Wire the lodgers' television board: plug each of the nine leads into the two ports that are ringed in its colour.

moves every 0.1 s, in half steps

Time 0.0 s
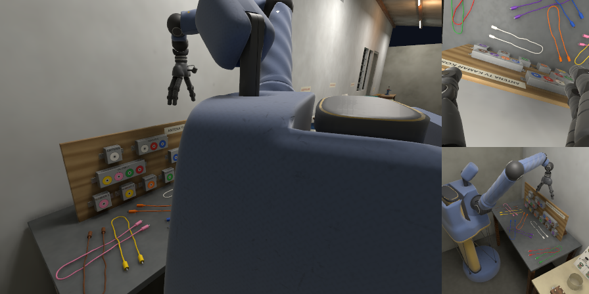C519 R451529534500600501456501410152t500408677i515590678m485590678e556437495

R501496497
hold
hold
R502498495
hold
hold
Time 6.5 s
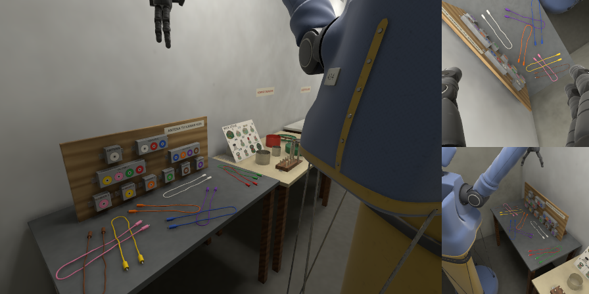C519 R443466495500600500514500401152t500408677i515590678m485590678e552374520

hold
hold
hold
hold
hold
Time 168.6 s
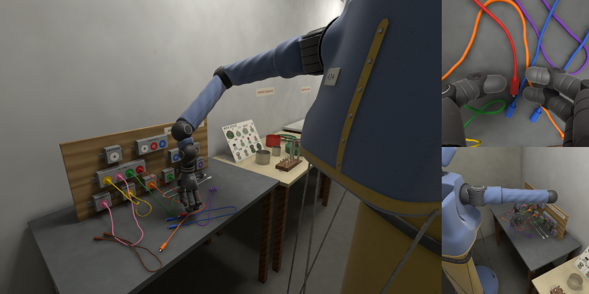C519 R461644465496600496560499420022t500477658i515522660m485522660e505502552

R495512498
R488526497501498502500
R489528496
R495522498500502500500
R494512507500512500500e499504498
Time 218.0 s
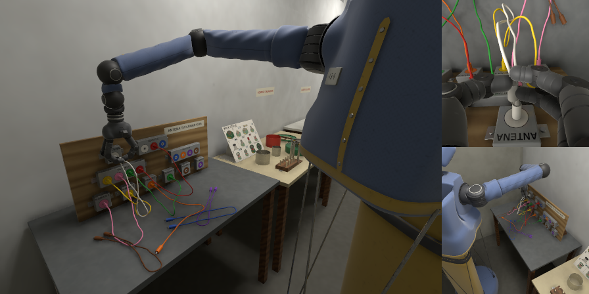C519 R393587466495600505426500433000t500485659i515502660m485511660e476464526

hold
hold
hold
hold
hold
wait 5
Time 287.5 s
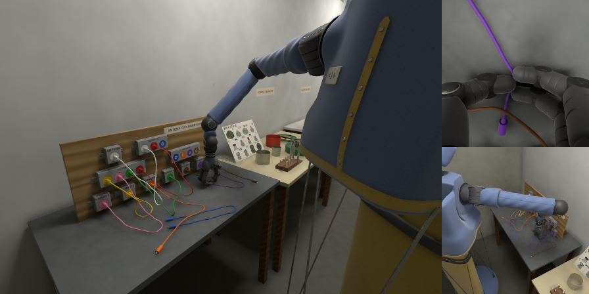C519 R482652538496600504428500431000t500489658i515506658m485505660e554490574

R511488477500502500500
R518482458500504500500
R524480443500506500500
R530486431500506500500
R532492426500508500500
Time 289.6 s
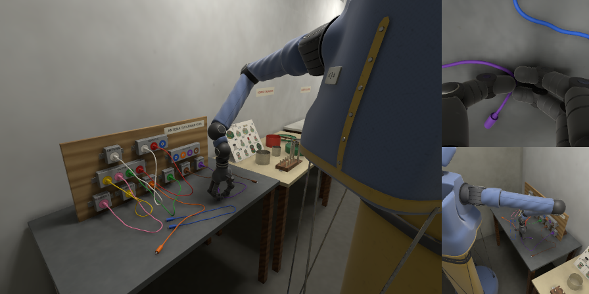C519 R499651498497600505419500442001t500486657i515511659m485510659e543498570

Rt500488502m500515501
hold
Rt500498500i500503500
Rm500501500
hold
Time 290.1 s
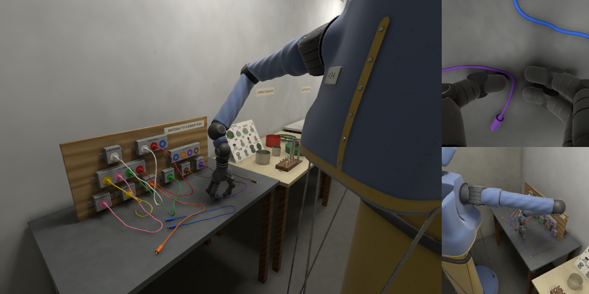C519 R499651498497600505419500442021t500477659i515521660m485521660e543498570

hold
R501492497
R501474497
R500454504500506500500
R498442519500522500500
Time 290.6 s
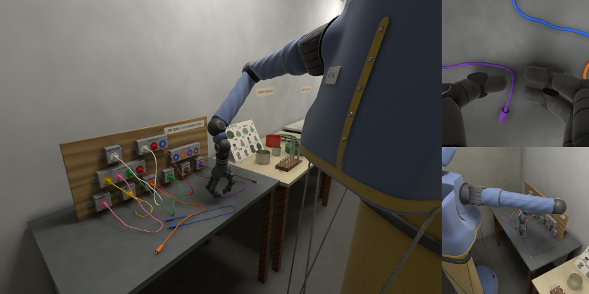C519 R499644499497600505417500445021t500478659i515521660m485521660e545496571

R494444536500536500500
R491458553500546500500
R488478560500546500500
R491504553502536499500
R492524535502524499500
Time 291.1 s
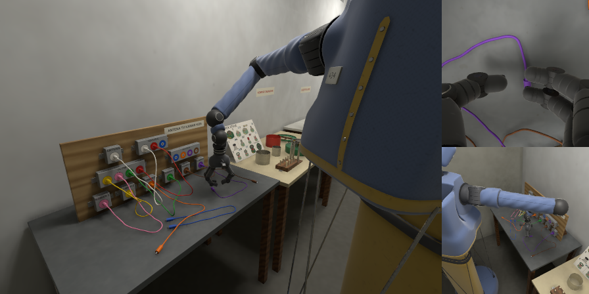C519 R496639513499600506402500479021t500478659i515521660m485521660e555489574

R496532515500512500500
R500528504
R504514498
hold
hold
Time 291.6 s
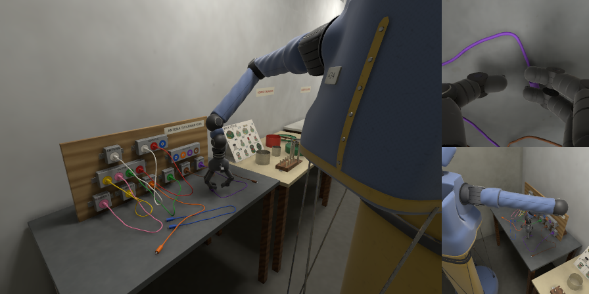C519 R496644514499600506402500482021t500478659i515521660m485521660e553491574

R502498499
hold
hold
R493486485500496500500
R486476474500486500500
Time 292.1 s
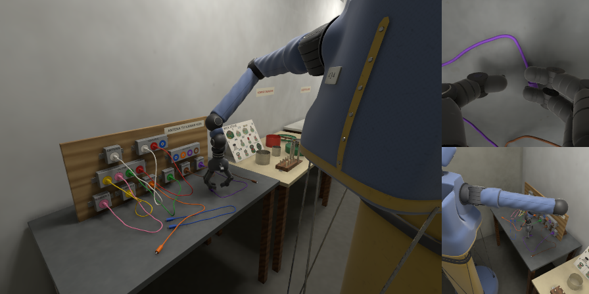C519 R494643513499600505402500479021t500478659i515521660m485521660e552491574

R486478475500464500500
R492486484501442502500
R497492488501438502500
R497496488500446500500
R495510489500468500500
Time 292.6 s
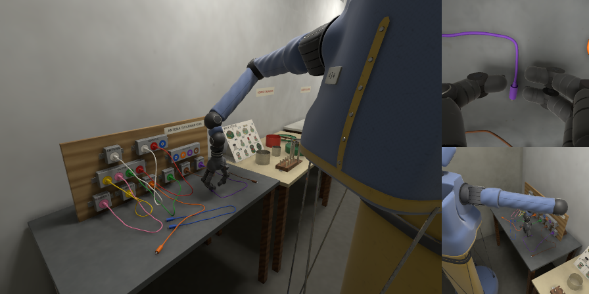C519 R492641509496600505422500437021t500478659i515521660m485521660e551491573

R496522491500488500500
R499518494
hold
hold
hold
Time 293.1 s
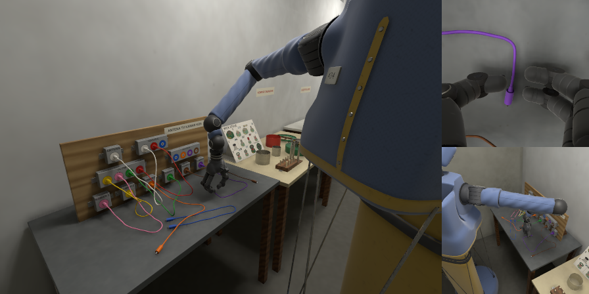C519 R491644508496600504424500435021t500478659i515521660m485521660e549493573

hold
R493498510500504500500
R487500524500510500500
R484506527500516500500
R487514524500518500500
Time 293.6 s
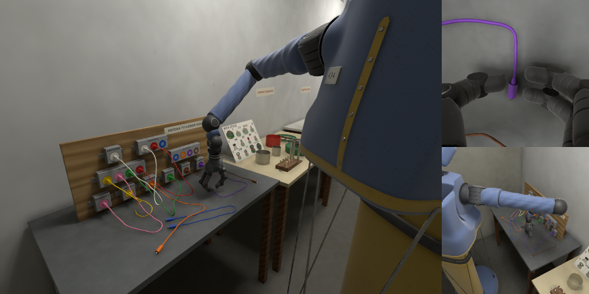C519 R489646513497600505419500442021t500478659i515521660m485521660e550493573

R491522515501512502500e484504494
R497526508503506501500e482506495
R499524503
R503518501500502500500
R500506500
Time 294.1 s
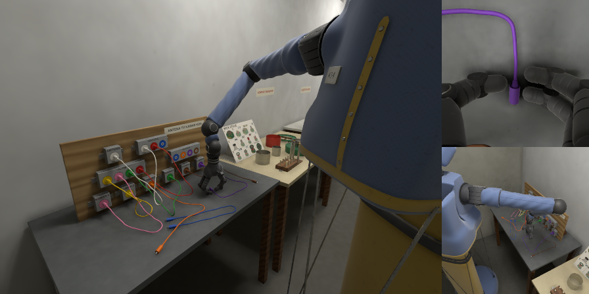C519 R488652515497600505416500446021t500478659i515521660m485521660e546495572

hold
hold
Rt500504500i500497501m500496500
Rt500505500i500496501m500495500
Rt500505500i500496501m500495500
Rt500504500i500496501m500495500
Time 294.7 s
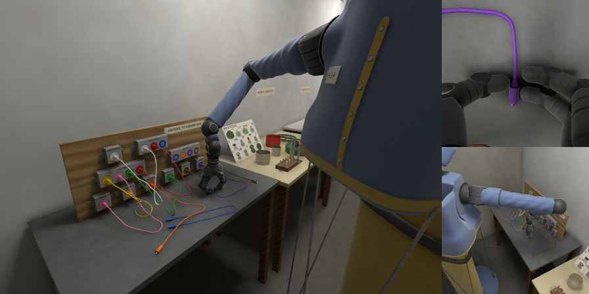C519 R487652515497600505416500446012t500482658i515517659m485517660e546495572

Rt500503500i500496501m500495500
Rt500503500i500496501m500495500
Rt500498500i500495501m500500499
Ri500495500
Ri500495500
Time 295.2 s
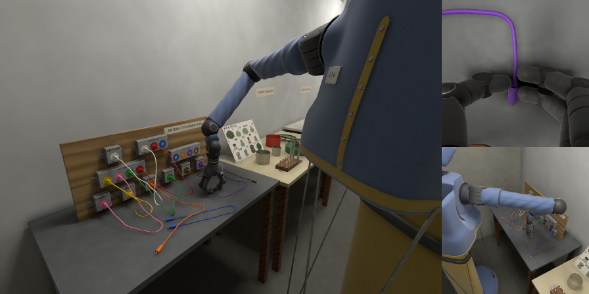C519 R487652515497600505416500446007t500483659i515511660m485515660e546495572

Rt500501500i500501500m500499500
R504496498t500504498i500499499m500497499
R503480497t500505498m500496499
R501460497m500497499
R499430498500496500500
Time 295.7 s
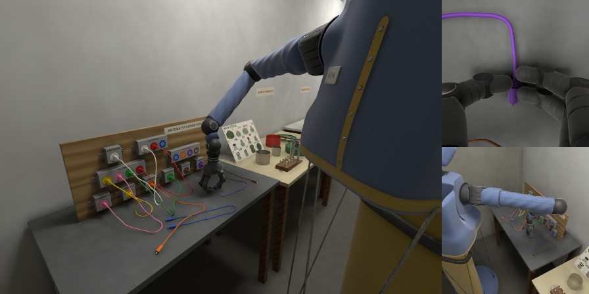C519 R487648515497600505416500446004t500485658i515509659m485513659e548493572

R499408503503492501500t500503499i500498500m500497499
R494394511503488501500t500504498i500498499
R486392522503484501500i500497499m500496499
R478396539503480501500t500505498i500497499m500495499
R470406554503478501500t500505497i500497499m500495498
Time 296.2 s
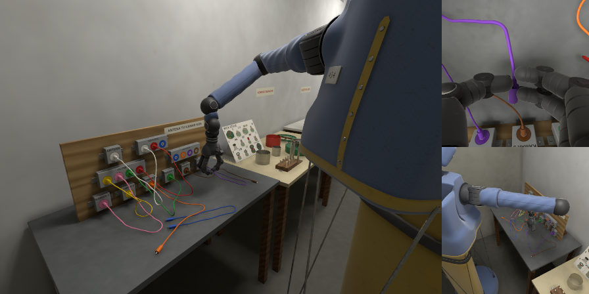C519 R484622520494600506423500436002t500485658i515508659m485513660e561484576

R466416569504478500500t500506497i500497499m500494498
R462428579505480502500t500507496i500496498e543486507
R452454582503484503500t500508496m500494497e529494504
R444480579503486501500i500496498m500493497e503502501
R442506569503492501500t500509495i500495498
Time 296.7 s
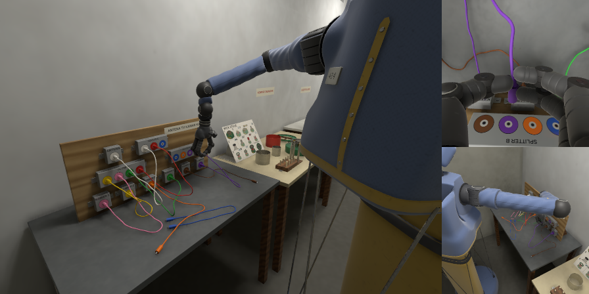C519 R474607539492599507434500425001t500485659i515507659m485512659e569480577

R447520553m500492497
R461522536t500510494i500494497
R475516523
R489506510t500511493i500494497m500491496
hold
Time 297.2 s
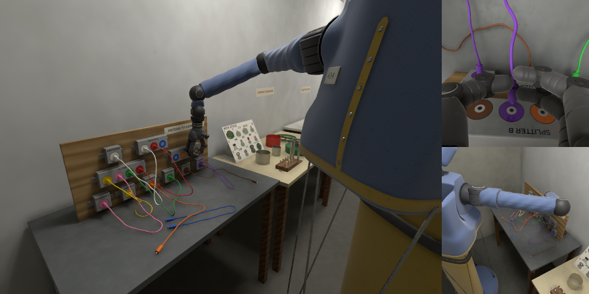C519 R463612551492599508436501423001t500486659i515506659m485512660e563482576

Rt500512492i500493496m500490495
hold
R502498499t500513491i500492495m500489495
R498498501
R495496503501500502500t500514491m500488495
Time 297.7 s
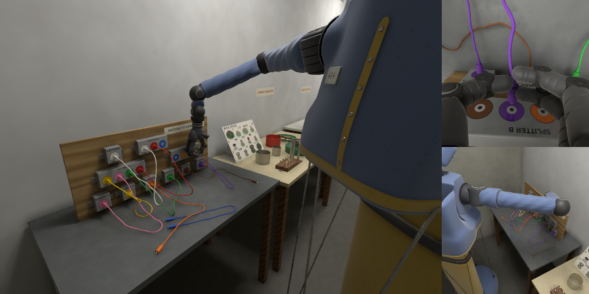C519 R462612551491599508436501423000t500486659i515505659m485512659e563482576

R494494505501502502500
R495496504501502502500t500515490i500491495
R495496504t500516490m500487494
R494496505
R492496506t500517489i500490494m500486493
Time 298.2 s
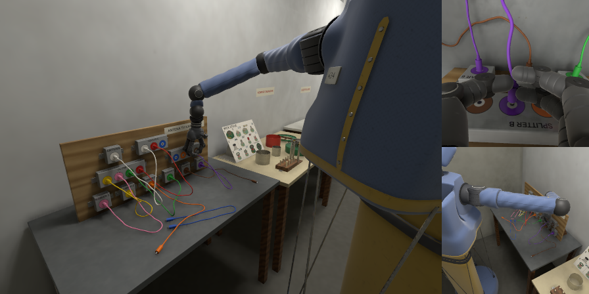C519 R460612553490599508435500424000t500486660i515505659m485512660e562483576

R492496506
R489496510t500518488i500489493m500485493
R488498512
R488496512t500519487i500489493m500484493
R489496510
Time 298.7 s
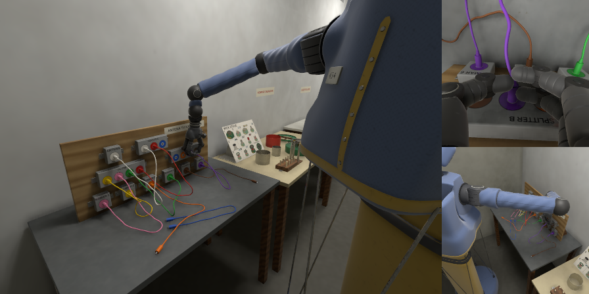C519 R458612554490599508436500424000t500486660i515504659m485512660e561483576

R490498507t500520486i500488492m500483492
hold
R495498503
R498498501t500521485i500487492m500482491
R500498500
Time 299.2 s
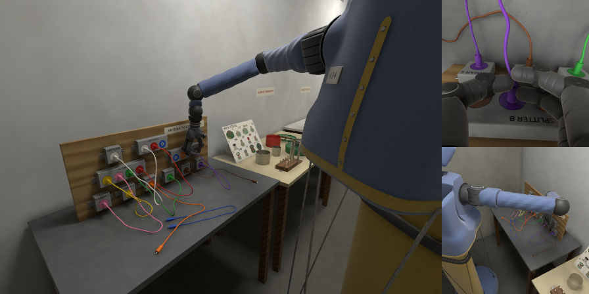C519 R458612554490599509436500424000t500486660i515504659m485512660e561483576

hold
Rt500522484i500487491m500481490
hold
Rt500523483i500487490
Rt500516488i500494494m500487493
Rt500502496i500507499m500500498
Rt500491500i500517501m500508500
Rt500490499i500517501m500510501
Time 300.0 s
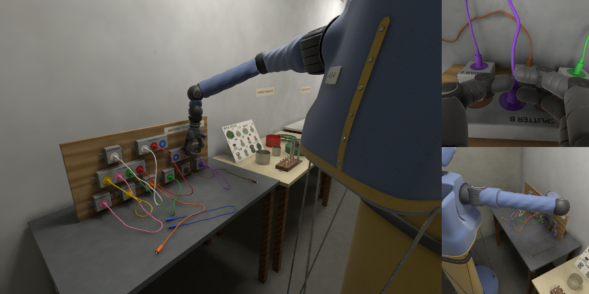C519 R458612554490599509435500424001t500486659i515507659m485513659e561483576

Rt500490500i500514502m500510502
Rt500496500i500505501m500504501
Ri500501500
R505492496t500501500
R514476487
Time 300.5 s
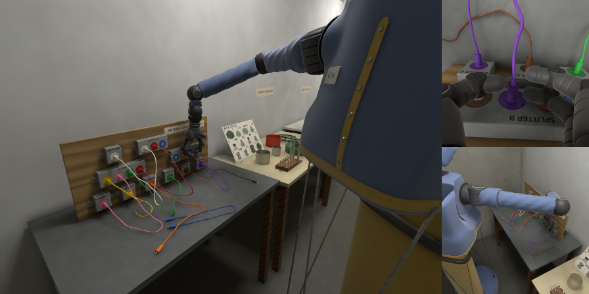C519 R458612555490599508435500424023t500476659i515522660m485522660e561483576

R527460477
R556460459500498500500
R581470447500492500500
R592482462500472500500e574482508
R593492481499450498500e586478504
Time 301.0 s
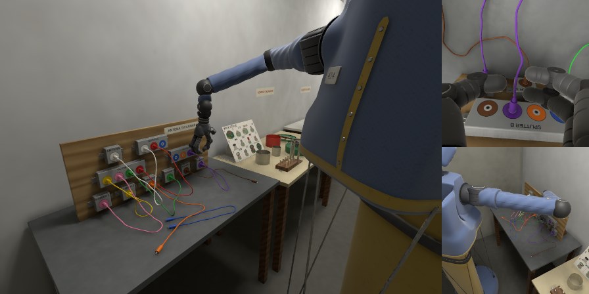C519 R474604545489599508443501418022t500477659i515522660m485522660e575478577

R589500496497438497500e587476502
R585506503498434496500e579474499
R579506503499430498500e575476496
R574506503499428498500
R572504502499428498500
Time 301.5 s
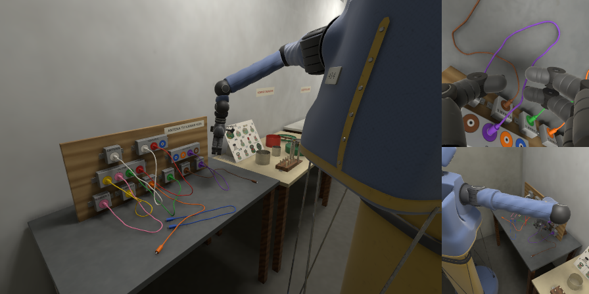C519 R495606545489599501502501400022t500477659i515522660m485522660e596472576

R570506503499428498500
R567506502499426498500e545474492
R567506502499424498500e545480492
R565506503500424500500
R563506502502426499500
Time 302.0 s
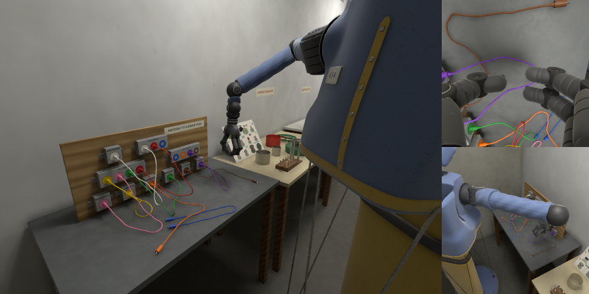C519 R513608546492599494566500425022t500477659i515522660m485522660e609464574

R563508502502426499500e521478493
R563512502502424499500e519482493
R565516503502426499500e515482493
R563520502502426499500e505480496
R562526500502426499500e501486497
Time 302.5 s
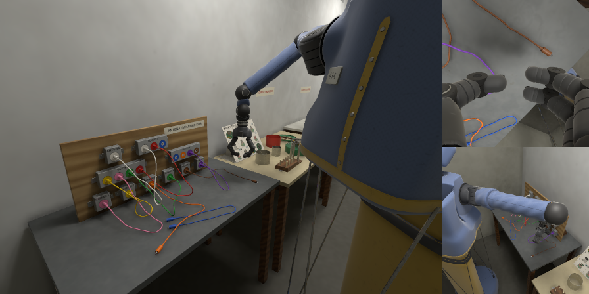C519 R529612547498600492597501478022t500477659i515522660m485522660e614458572

R557532500502428499500e496490500
R551544501500428500500e484498503
R540556501501430502500e470506507
R529568500503434501500e449518513
R517572499503438501500e436532514
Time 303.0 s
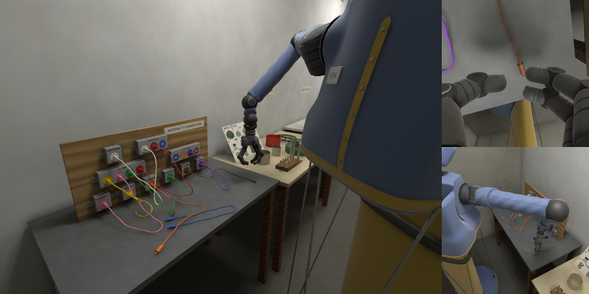C519 R543627547503600494587500549022t500477659i515522660m485522660e608458573

R508570498502448499500e439534515
R502564499501462502500e441534512
R499552498501478502500e453534508
R501540497e463528506
R503520497
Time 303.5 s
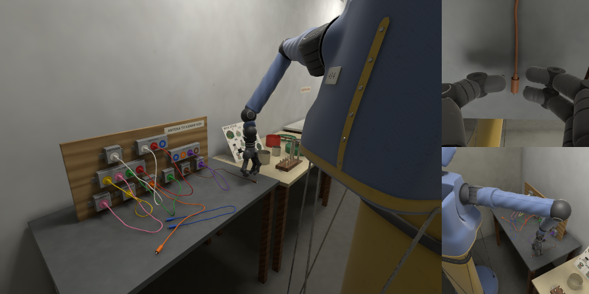C519 R544643548505600496569500573022t500477659i515522660m485522660e595466576

hold
hold
hold
R505510497
R510524493
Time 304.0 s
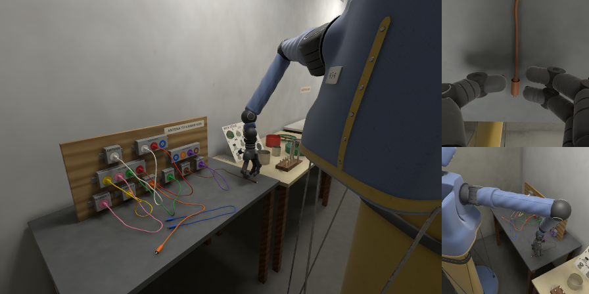C519 R544646547504600496569500573022t500477659i515522660m485522660e593467576

R510528493
R506526493500498500500
R504520494
R504514494
hold
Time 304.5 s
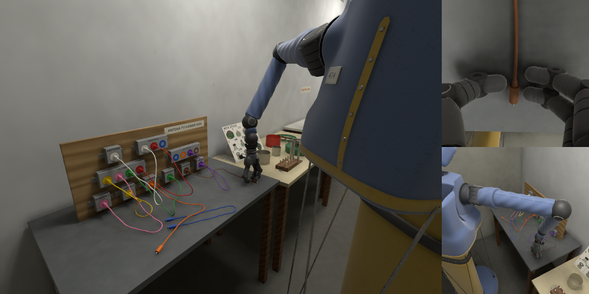C519 R545652546505600496568500573022t500477659i515521659m485522660e588470577

Ri500500501
hold
hold
R502500499t500505500i500496501m500495500
hold
Rm500495500
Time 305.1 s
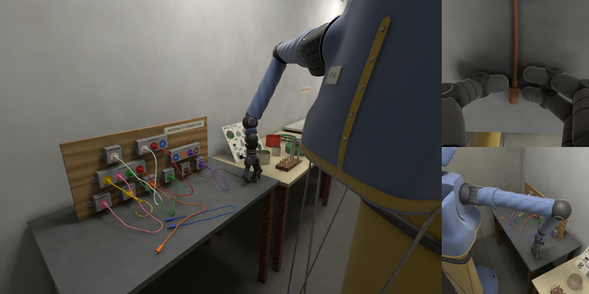C519 R546652546504600496568500573017t500479658i515520659m485519660e588470577

Rt500503500i500496501m500495500
R501500497t500503500m500495500
Rt500503500i500496501m500495500
Rt500498500i500496501m500500499
Ri500496501m500500499
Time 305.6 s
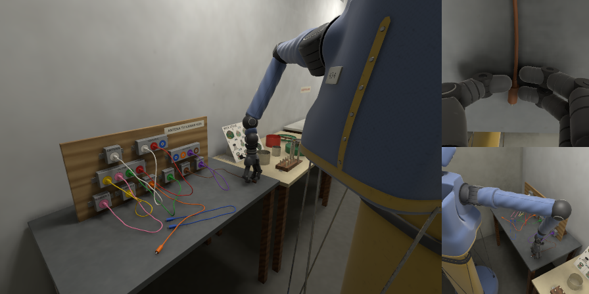C519 R546652546504600496568500573008t500483658i515514659m485514661e588470577

Ri500496501
Ri500496501
Ri500496501
Rt500501500i500501501
Rt500509496i500496498m500493497
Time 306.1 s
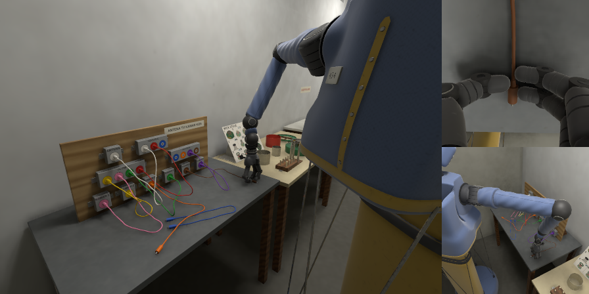C519 R546652546504600496568500573007t500482658i515508659m485514660e588470577

Rt500517491i500490494m500486493
Ri500489494
Rt500515492i500490495
R502488499t500515491i500491495m500485493
R502470499t500516491i500490495
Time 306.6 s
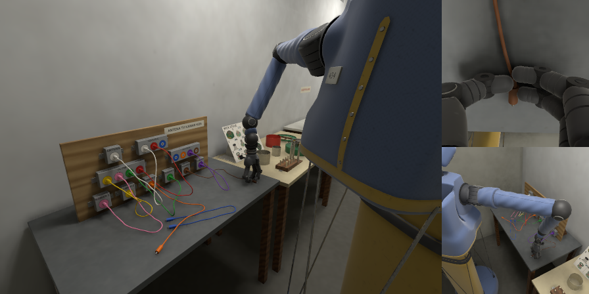C519 R546652546505600496568500573000t500486658i515505658m485513659e588470577

R502450499500508500500t500517489i500490494m500484493e542480496
R498432496502522499500t500515490i500491495m500486494
R493422499501538497500t500512493i500494497m500488496
R487424500500552496500t500515490i500492495m500486494
R479432503500560496500t500517489i500490494m500485493e541484492
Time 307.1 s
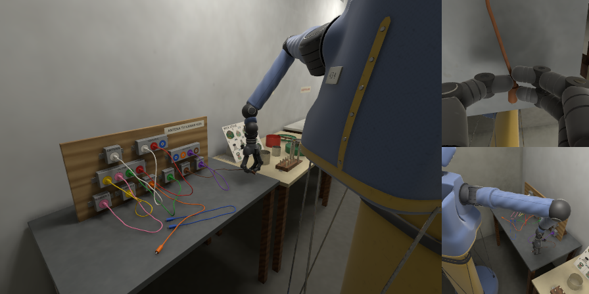C519 R544635546505600495585498553000t500486659i515504659m485512660e601462575

R471440504500564496500t500520486i500488492m500483491e531494495
R465448505500566496500t500521485i500487491m500481490e521500497
R460456503500566496500t500522484i500486491e506506499
R457462502499566494500m500480489e496514502
R453466502497566495500t500523484i500486491e497514503
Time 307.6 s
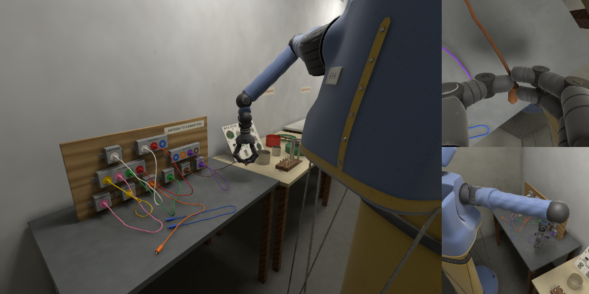C519 R536623548505600493600495501000t500486660i515503658m485512660e608461574

R452472500498568496500t500523483i500485490m500479489e493516503
R453474499498568496500e493516503
R453476499497568497500t500524482i500484489m500478488e490518502
R452478500497568497500e488516503
R452478500497568497500e493518503
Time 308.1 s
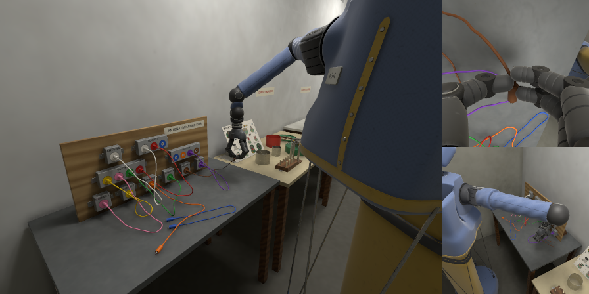C519 R522616548501599487577491436000t500486660i515503659m485512660e607465574

R452478500497568497500e493516503
R453480499495568498500e495516503
R451480499496568500500e492518502
R449482499496568500500e495520503
R447482500496568502500
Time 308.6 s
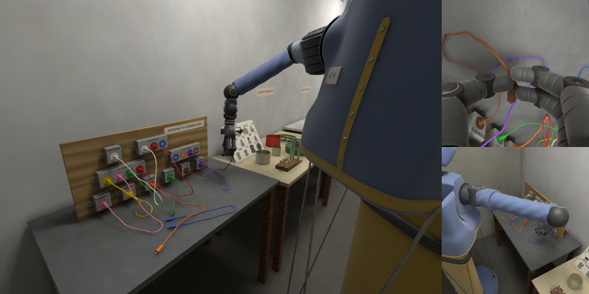C519 R509611549494599485529487405000t500486660i515503659m485511660e606469575

R447482500496566502500
R445480501496566502500
R444482502496566502500e484522503
R438484504497564503500
R434490509497560503500
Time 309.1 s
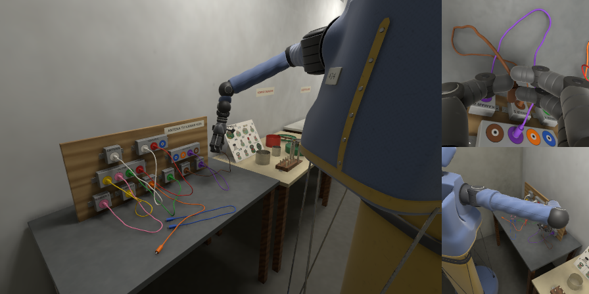C519 R492607550483598489463483408000t500486660i515503659m485511660e602474576

R432498516499556503500
R432508525499542503500
R435518532499522503500
R447522533
R464520528
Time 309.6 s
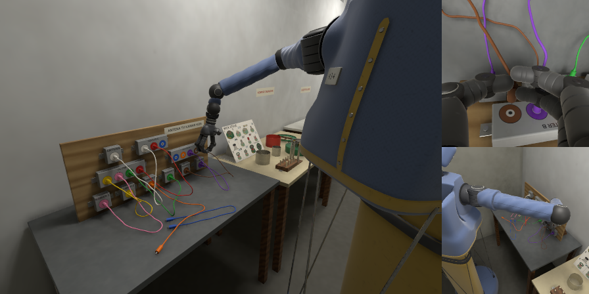C519 R474610558479598493437481424000t500486660i515503659m485511660e589477577

R481512516
R495502504t500524482i500485489m500479489
R502496499t500521485i500488491m500482491
Rt500518488i500490493m500485493
Rt500514490i500493495m500487494
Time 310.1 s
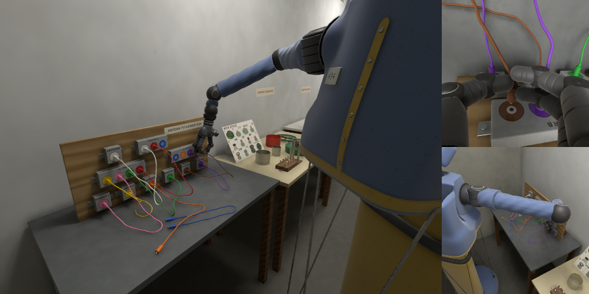C519 R471612560479597493438481424000t500486660i515503659m485511660e586478577

R500496500503500501500t500514491i500493496m500488495
R496496502503498501500
R495494503503498501500
R495494504503498503500
R495496504
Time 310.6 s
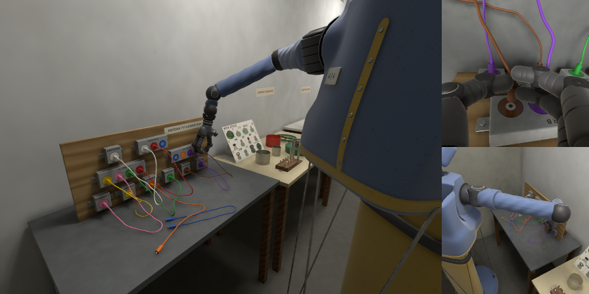C519 R470612561478597495439482423000t500486661i515504660m485511661e585478577

R495496504
R494496505
R492496506
R490496507
R489496510t500516489i500491494m500486493
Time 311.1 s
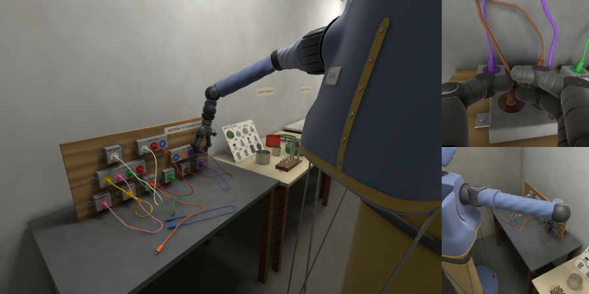C519 R468612563477597495439482423000t500486661i515504660m485511661e584478577

R488496512t500518487i500489492m500484492
R488496512t500521485i500487491m500483490
R489496510t500523483i500486490m500481489
Rt500524482i500484489m500479488
R494496505t500525480i500483488m500478487
